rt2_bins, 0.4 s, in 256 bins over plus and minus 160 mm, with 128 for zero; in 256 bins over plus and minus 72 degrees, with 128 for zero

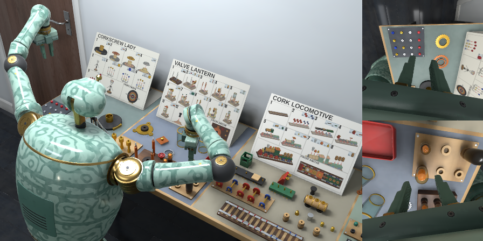R 469 -281 106, 0 0 -100, -94 -35 0, 46. L 516 579 284, -1 0 -100, 97 -26 -1, 28. Base. Camera -683 -953 1299, 67 43 -60, 55 -84 2

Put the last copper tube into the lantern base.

0 128 129 96 128 128 128 148 128 128 128 128 128 128 191 128 128 128
